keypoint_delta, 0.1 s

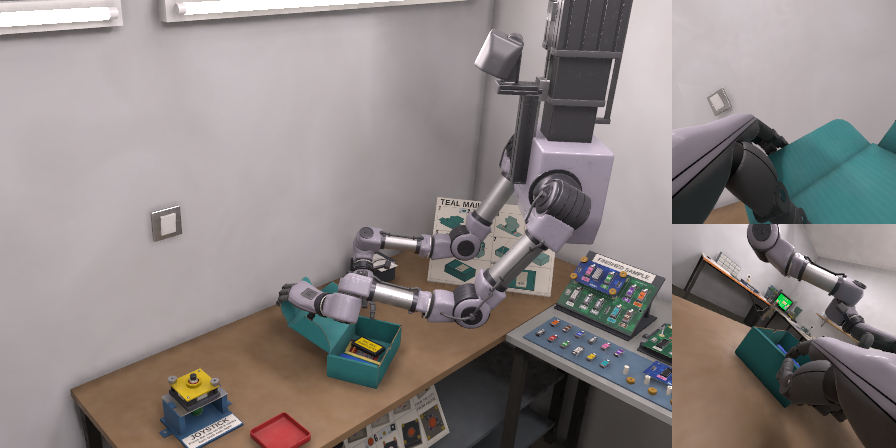R 119 1072 1747, -1 92 -39, -2 -39 -92, 0, tips 32 78 95, 27 117 118, 5 40 64, -11 38 59, -27 36 54. L -92 960 1610, -37 76 53, 67 61 -41, 82, tips 15 11 123, 25 -95 128, 5 -79 126, -13 -76 122, -34 -78 110. Base. Camera 1119, 1 40 92, 100 -2 0

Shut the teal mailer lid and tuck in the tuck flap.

R504508494500504511500505510t500500500i497476508m500500500r500500501l500500500 L525519487484493513497488504t499502500i500499500m500509497r500500500l500503499 B500500500
